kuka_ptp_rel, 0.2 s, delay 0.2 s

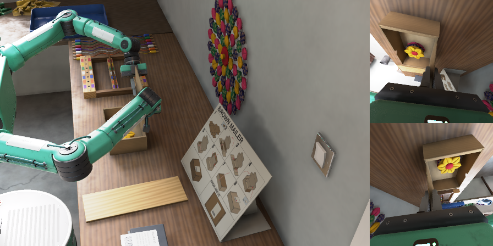R joints 101 40 -95 86 129 -66 129, 658 -104 964, -1 65 -76, -100 -2 0, 7. L joints 106 36 -102 87 131 -59 133, 655 64 963, 2 -64 -77, 100 2 0, 8. Torso joints 482. Base. Camera 478 -1476 1963, 20 77 -60, 97 -23 3

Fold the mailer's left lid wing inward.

R: GRIP(6.8)
L: PTP_REL {A1 0.06, A2 0.05, A3 -0.06, A4 0.16, A5 -0.11, A6 0.21, A7 0.23}
L: GRIP(5.0)
